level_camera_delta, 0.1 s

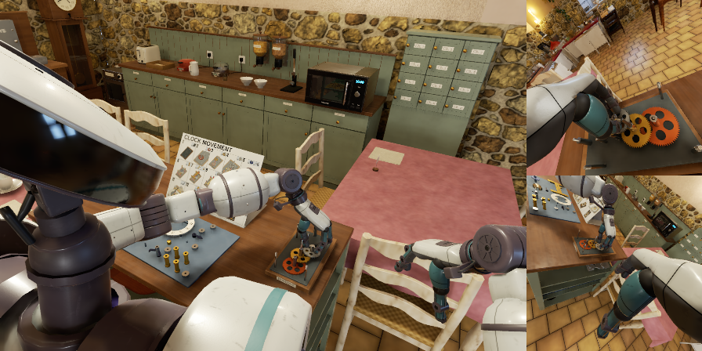R 385 587 511, 0 100 -1, -21 1 98, 119, tips 21 -14 152, 30 130 154, 6 130 155. L 197 762 840, -1 100 0, -95 -1 33, 16, tips 21 -39 153, 34 -76 155, 9 -76 155. Base. Camera 837, 2 50 86, 100 -3 0

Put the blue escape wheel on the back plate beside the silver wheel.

R500500500t500500500i500500500 L499486500500500500499t500499500i500500500m500500500 B500500500
